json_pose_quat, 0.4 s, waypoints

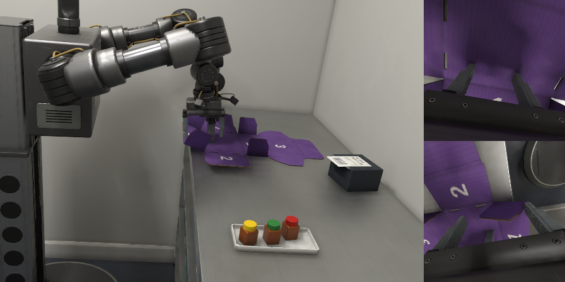R 481 -43 70, 11 4 -99, -99 10 -10, 107. L 533 85 15, 7 -1 -100, -10 -100 0, 70. Base. Camera 227 -1357 543, 20 92 -35, 98 -17 11
{"right": {"position": [0.481, -0.043, 0.070], "rotation": [0.055, -0.672, 0.738, -0.020], "gripper": 0.107}, "left": {"position": [0.533, 0.085, 0.015], "rotation": [0.002, 0.998, -0.050, 0.033], "gripper": 0.070}, "base": [0.000, 0.000, 0.000]}

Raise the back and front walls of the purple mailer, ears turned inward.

{"right": {"position": [0.524, -0.047, 0.090], "rotation": [0.057, -0.671, 0.739, -0.022], "gripper": 0.106}, "left": {"position": [0.533, 0.086, 0.003], "rotation": [0.001, 0.998, -0.050, 0.029]}}
